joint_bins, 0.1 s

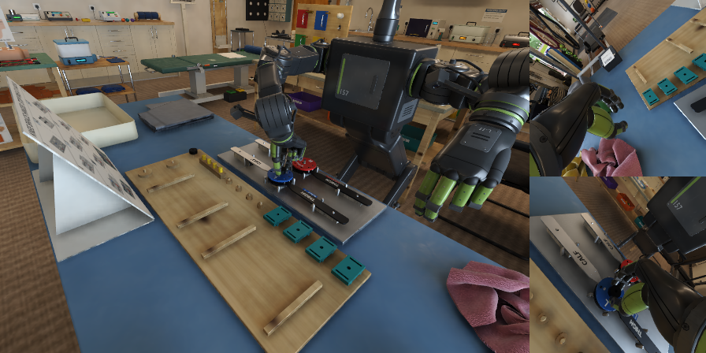R joints 94 -11 -105 41 -56 114 33, 454 29 63, 0 0 -100, -94 -35 0, 18, tips 15 30 124, 24 65 125, 6 63 125, -10 43 56, -22 42 51. L joints 87 78 -67 108 76 -77 30, 479 392 181, 0 1 -100, -100 -1 0, 24, tips 15 -27 125, 24 -67 125, 6 -67 125, -10 -40 66, -21 -39 60. Torso joints 323. Base. Camera 906 457 440, -57 -62 -55, -76 65 4

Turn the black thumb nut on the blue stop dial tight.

127 143 134 143 138 108 169 10 128 128 128 128 128 128 128 128 128 128 128 128 128 128 128 128 128 128 128 128 128 128 64 128 128 128 128 128 128 128 128 128 128 128 128 128 128 128 128 128 128 128
